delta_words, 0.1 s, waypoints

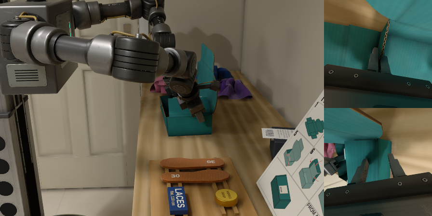R 119 449 1188, 28 76 59, 30 51 -80, 47. L 94 514 1442, 44 90 3, 8 0 -100, 2. Base. Camera 538, 0 34 94, 100 1 0

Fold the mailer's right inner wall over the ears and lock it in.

R left 2 down 3 away 9 tipnear 1 close 5 L right 1 down 5 away 1 tipnear 1 tipright 1 close 2 B500500500
